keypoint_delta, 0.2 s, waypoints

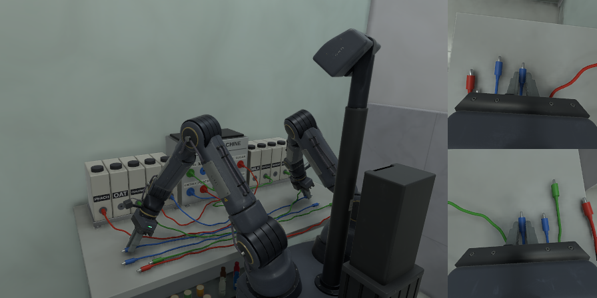R 426 596 1298, 44 86 25, 49 0 -87, 14. L -305 608 865, -43 87 -26, -52 0 85, 14. Base. Camera 632, 1 27 96, 100 -3 0

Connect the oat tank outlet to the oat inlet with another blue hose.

R490451498505501490493501515 L498478505506500490490500513 B500500500
